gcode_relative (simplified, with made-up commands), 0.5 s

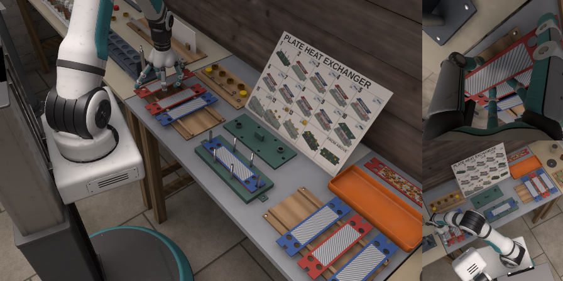R 390 385 55, 0 0 -100, 22 -98 0, 60, tips 0 -38 147, 102 -34 137, 22 31 147, -22 31 147, -102 -33 138. Base. Camera 50 -701 886, 31 63 -71, 90 -43 2

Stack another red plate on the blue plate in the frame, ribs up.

G91 G1 X7.5 Y-56.7 Z48.3 A0.2 B-0.1 C11.6 S45.3
